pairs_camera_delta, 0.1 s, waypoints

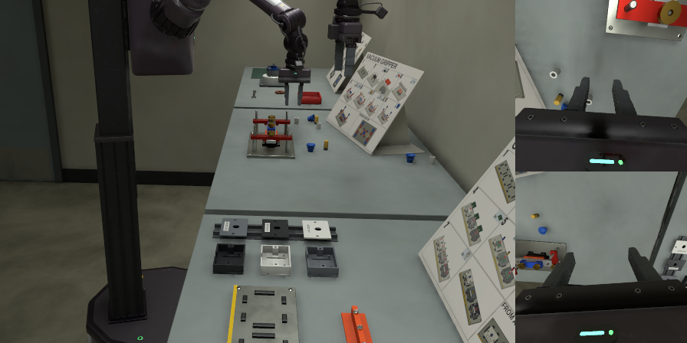R 225 -270 1372, -2 93 36, 14 36 -92, 79. L 127 -249 1870, -2 94 35, -100 -2 0, 34. Base. Camera 1390, 2 -93 -36

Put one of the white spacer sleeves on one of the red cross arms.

R: position x=+0 y=+0 z=+0 rotation rx=+0.1 ry=-0.5 rz=+0.2 | L: position x=+22 y=-5 z=+91 rotation rx=+0.3 ry=-5.3 rz=-2.1 | base forward=+0 left=+0 turn_left=+0.0
